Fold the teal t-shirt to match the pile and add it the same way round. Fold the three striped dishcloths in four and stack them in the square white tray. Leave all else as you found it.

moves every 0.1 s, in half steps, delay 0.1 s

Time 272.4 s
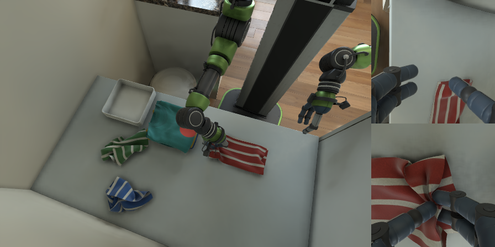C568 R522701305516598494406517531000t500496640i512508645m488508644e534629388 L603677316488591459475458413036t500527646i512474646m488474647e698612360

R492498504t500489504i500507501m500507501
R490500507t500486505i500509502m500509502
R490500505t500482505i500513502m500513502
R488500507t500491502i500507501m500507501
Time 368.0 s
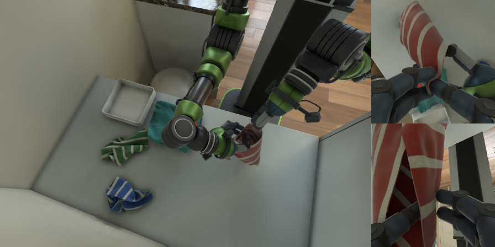C568 R537651300566562543441507580008t500486645i512512646m488511646e526622368 L542626299474596487437473427000t500502640i512494644m488496644e630630350

Rm500499500
Ri500499500
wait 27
Rt500503499i500498499m500498499
hold
Ri500498499m500498499
hold
Rt500501500i500499500m500499500
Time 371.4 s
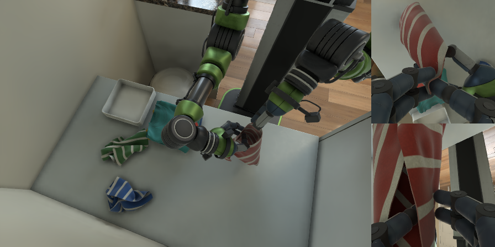C568 R537651300566562543441507580002t500490644i512509645m488509646e526622368 L542626299474596487437473427000t500502640i512494644m488496644e630630350

hold
Ri500499500m500499500
Rt500501500m500499500
Ri500499500
Rm500499500
Rt500501500i500499500
Rm500499500
Ri500499500
Rt500501500i500499500m500499500
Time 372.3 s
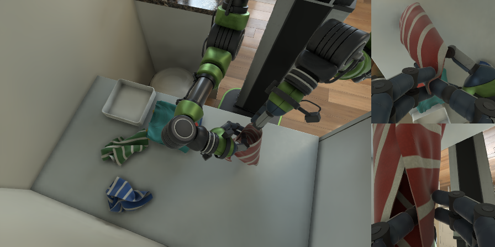C568 R537651300566562543441507580000t500492644i512507645m488507646e526622368 L542626299474596487437473427000t500502640i512494644m488496644e630630350

hold
Ri500499500m500499500
hold
Rt500501500i500499500m500498500
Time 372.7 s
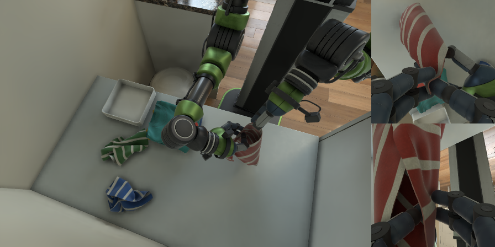C568 R537651300566562543441507580000t500492644i512507645m488506646e526622368 L542626299474596487437473427000t500502640i512494644m488496644e630630350

hold
Ri500499500
Rt500502499
Ri500498499m500498499
